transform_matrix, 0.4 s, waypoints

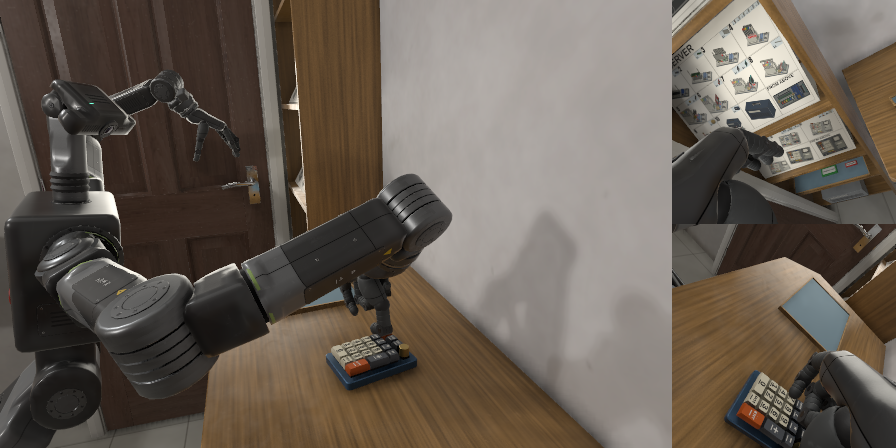R 415 -486 120, 1 -2 -100, 6 100 -2, 31, tips 16 15 108, 16 79 109, 6 43 74, -10 40 66, -21 39 59. L 406 272 311, 0 0 -100, -100 0 0, 96, tips 15 12 123, 21 -106 124, 4 -106 125, -13 -107 122, -28 -104 102. Base. Camera 118 -959 451, 46 84 -29, 87 -49 -5
right matrix: -0.998 0.058 0.007 0.415 0.058 0.998 -0.020 -0.486 -0.008 -0.020 -1.000 0.120; gripper: 0.031; thumb: 0.016 0.015 0.108; index: 0.016 0.079 0.109; middle: 0.006 0.043 0.074; ring: -0.010 0.040 0.066; little: -0.021 0.039 0.059
left matrix: 0.001 -1.000 -0.001 0.406 -1.000 -0.001 -0.001 0.272 0.001 0.001 -1.000 0.311; gripper: 0.096; thumb: 0.015 0.012 0.123; index: 0.021 -0.106 0.124; middle: 0.004 -0.106 0.125; ring: -0.013 -0.107 0.122; little: -0.028 -0.104 0.102
base: 0.000 0.000 0.000

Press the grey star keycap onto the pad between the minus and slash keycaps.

right matrix: -0.998 0.058 0.002 0.388 0.058 0.998 -0.002 -0.494 -0.002 -0.002 -1.000 0.155; gripper: 0.032; index: 0.016 0.079 0.108
left matrix: 0.001 -1.000 0.000 0.406 -1.000 -0.001 -0.002 0.273 0.002 0.000 -1.000 0.310
